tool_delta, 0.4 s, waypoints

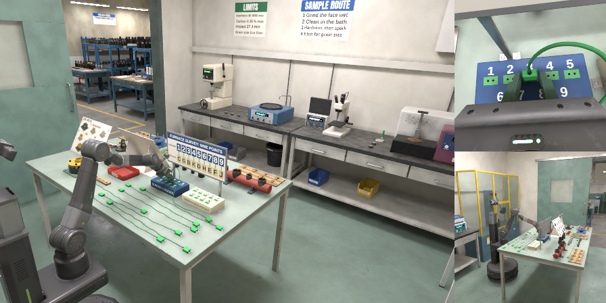R -336 870 1729, 40 76 51, 79 0 -61, 34. Base. Camera 948, 1 36 93, 100 -4 0

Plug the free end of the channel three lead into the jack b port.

R495518431499497494500 B500500500
